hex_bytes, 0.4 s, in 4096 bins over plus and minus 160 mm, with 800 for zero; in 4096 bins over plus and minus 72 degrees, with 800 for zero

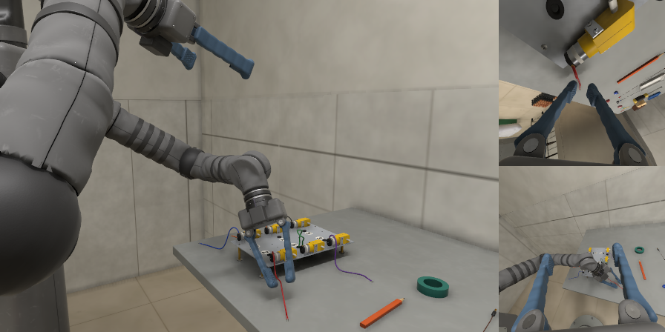R -60 -76 657, 51 35 79, 79 17 -59, 124. L 64 354 681, 25 82 -51, 91 -39 -17, 22. Camera 402, 0 17 99, 100 0 0

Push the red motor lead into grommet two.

8008008008008008000007F57D18E578B7F292AE40
